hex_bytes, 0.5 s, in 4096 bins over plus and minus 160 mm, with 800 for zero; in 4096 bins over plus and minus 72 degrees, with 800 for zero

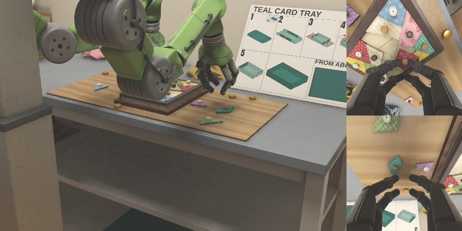R 136 401 1257, 18 94 29, -85 0 53, 20, tips 18 -18 146, 18 18 146, -18 19 147, -18 -18 147. L -77 398 1359, -5 99 15, -97 -1 -25, 12, tips 18 14 147, 18 -13 146, -18 -7 146, -18 7 146. Base. Camera 476, 0 37 93, 100 0 0

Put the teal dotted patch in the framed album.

7F869786D8827FA979D528008008008008008008008008008008008008527F685A7E47F9765FFF800800800800800800800800800800800800800800800
